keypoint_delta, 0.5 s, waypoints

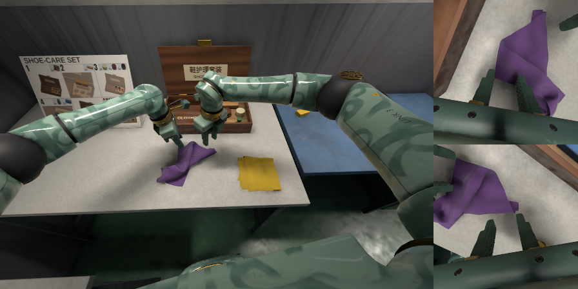R -25 455 379, -7 100 0, 69 5 72, 34. L -143 477 391, 23 97 7, 28 0 -96, 34. Base. Head -12 52. Camera 1348, 0 79 61, 100 0 0

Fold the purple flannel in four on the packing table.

R495522501510503508525498490 L500500500 E500500
